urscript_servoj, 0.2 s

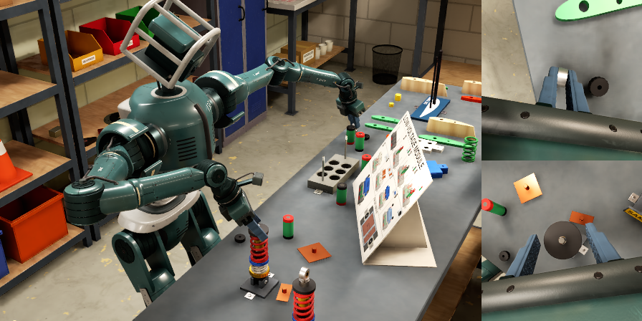R joints 112 64 -107 131 -95 55 26, 417 -153 191, 38 38 -84, 71 -71 0, 66. L joints 91 91 -118 45 -79 52 23, 264 835 42, 13 32 -94, 93 -38 -1, 13. Torso joints 440. Base. Camera 1084 -1223 1067, -49 73 -48, 84 54 -3
servoj([1.9465, 1.1092, -1.8743, 2.2883, -1.6595, 0.9604, 0.4466]) # right
rq_move(102) # right
servoj([1.5892, 1.5835, -2.0569, 0.7868, -1.3774, 0.9155, 0.4001]) # left
rq_move(225) # left
set_torso([0.440])
set_base([0.000, 0.000, 0.0000])

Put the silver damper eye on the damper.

servoj([1.9637, 1.1490, -1.8646, 2.3123, -1.6342, 0.9801, 0.4256]) # right
servoj([1.6218, 1.6113, -2.0086, 0.8223, -1.4548, 0.9606, 0.4179]) # left
rq_move(232) # left
